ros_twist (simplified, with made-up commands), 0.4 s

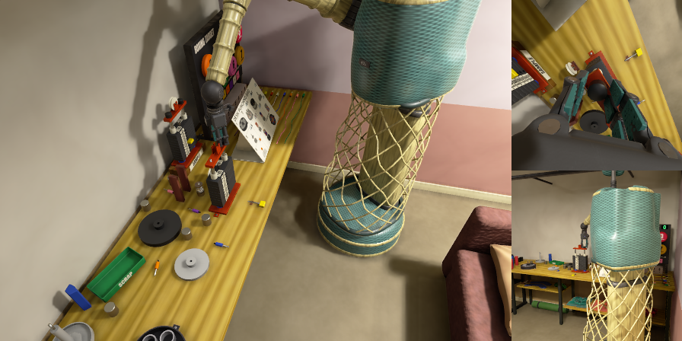R 842 -161 313, 0 0 -100, 16 99 -1, 40. Base. Camera 1274 907 1194, -35 -64 -69, -84 54 -7

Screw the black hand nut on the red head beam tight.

twist: {linear: {x: 0.000, y: -0.001, z: -0.001}, angular: {x: 0.01, y: -0.01, z: 2.06}}
gripper: {position: 0.040}
cmd_vel: {linear: {x: 0.000, y: 0.000}, angular: {z: 0.000}}
